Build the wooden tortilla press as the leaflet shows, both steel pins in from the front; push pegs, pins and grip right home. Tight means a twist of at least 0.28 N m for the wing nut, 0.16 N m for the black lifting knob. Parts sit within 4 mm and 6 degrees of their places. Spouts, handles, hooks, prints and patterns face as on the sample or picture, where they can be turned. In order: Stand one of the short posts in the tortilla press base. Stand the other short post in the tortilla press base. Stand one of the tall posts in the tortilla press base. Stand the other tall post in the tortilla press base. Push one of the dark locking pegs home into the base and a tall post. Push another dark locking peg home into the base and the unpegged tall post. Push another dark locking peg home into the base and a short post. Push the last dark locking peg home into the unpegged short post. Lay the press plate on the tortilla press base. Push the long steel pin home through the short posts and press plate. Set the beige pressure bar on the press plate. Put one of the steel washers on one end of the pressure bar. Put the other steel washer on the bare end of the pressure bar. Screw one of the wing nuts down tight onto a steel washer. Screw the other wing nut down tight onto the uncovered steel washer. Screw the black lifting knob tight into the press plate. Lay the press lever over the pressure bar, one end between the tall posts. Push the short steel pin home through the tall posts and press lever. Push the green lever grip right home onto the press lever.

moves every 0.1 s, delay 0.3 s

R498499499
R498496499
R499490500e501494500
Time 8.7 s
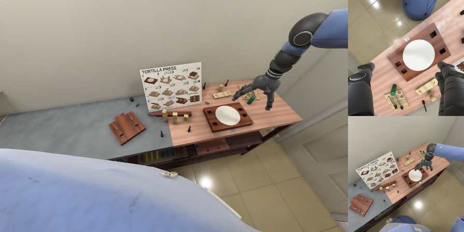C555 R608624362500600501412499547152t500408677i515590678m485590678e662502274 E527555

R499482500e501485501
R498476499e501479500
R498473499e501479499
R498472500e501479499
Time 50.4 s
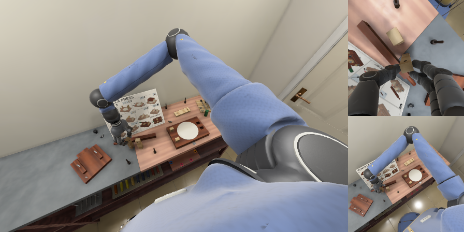C549 R414674351500600500452500412022t500477677i515524679m485521678e502543394 E470549

Rt500523489i500470488m500490496
Ri500466487m500496500
Ri500465486
hold
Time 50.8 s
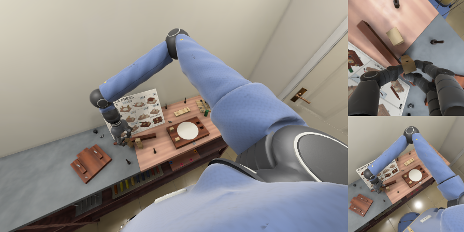C549 R414674351500600500452500412008t500485674i515527679m485503670e502543394 E470549

hold
R500487498
R500475499e504483500
R500464499e508476501
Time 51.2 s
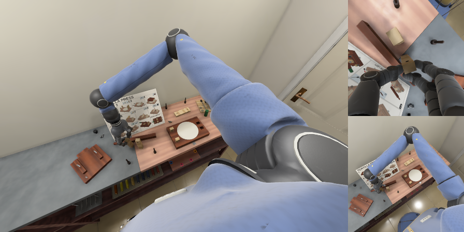C549 R414674351500600500452500412007t500485674i515527679m485502671e502543394 E470549

R504459501499502500500e514476502
R519465510499505500500e529481506
R534477520499508501500e547489510
R543488525499510501500e556495511
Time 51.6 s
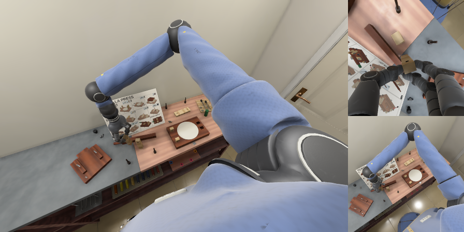C549 R414662351499600500452500412007t500484674i515527679m485502671e504536394 E470549

R546495527499510501500e558499509
R545498526499510500500t500521491m500498499e557502507
R544498525499510500500e556503504
R545499526499510500500e559504502
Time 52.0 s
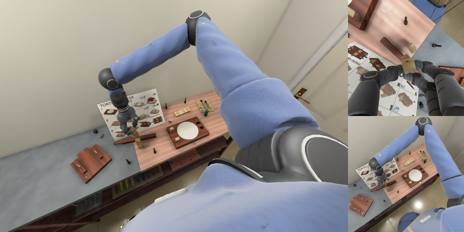C549 R430654361498600499441498419007t500484674i515527679m485502671e522530397 E470549

R545499526499510500500e558504499
R545499526499510500500e559505497
R546499526499510500500e558505494
R545499526499510501500e557505491
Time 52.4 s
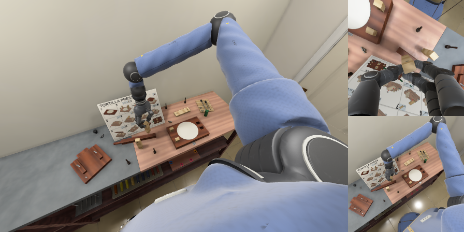C549 R448654371496600498431496428008t500484675i515527679m485502671e548530399 E470549

R545499526499511500500e555505489
R545498526499511500500e552506487
R545499526499510500500e551506485
R545498527499510500500e550504483
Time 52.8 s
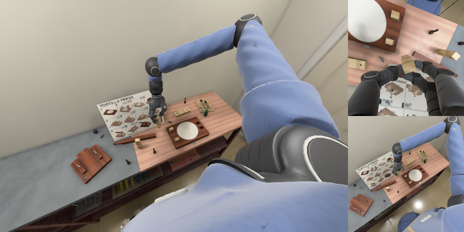C549 R471654385494600496419493441008t500484675i515527679m485502671e573532396 E470549

R545498525499510500500t500520490i500465485m500497498e547505482
R547499523499510500500e545506481
R547499519499510500500
R549499513499510500500
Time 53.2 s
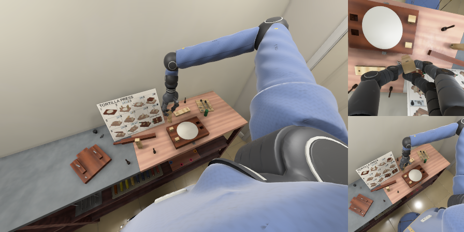C549 R491653397493600495411491455008t500484675i515527679m485502671e596533389 E470549

R552498507499511500500
R553498501499511500500
R553499497499510500500
R552499495499510500500e541508466
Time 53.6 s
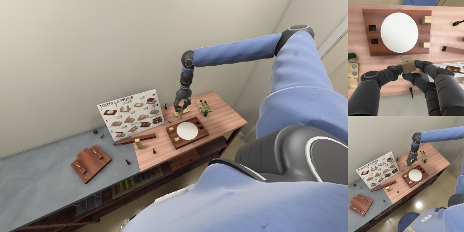C549 R511655405491599494406490468007t500484675i515527679m485502671e616537379 E470549

R550501494498510499500
R541508494498508499500
R530516496499506500500
R516520498
